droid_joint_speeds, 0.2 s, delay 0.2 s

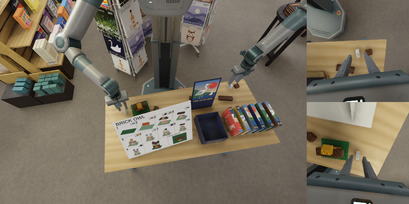R joints 41 42 -75 100 -128 78 33, 498 -243 73, 0 0 -100, 42 -91 0, 36. L joints 41 85 -110 118 -143 38 -98, 213 516 73, 0 0 -100, -37 93 0, 48. Torso joints 917. Base. Camera 863 59 910, -46 -10 -88, -12 99 -5

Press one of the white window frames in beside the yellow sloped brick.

[-0.10, -0.10, -0.04, -0.24, -0.09, -0.17, -0.08, 0.72, 0.00, 0.00, 0.00, 0.00, 0.00, 0.00, 0.00, 0.62, 0.000, 0.000, 0.000, 0.00]
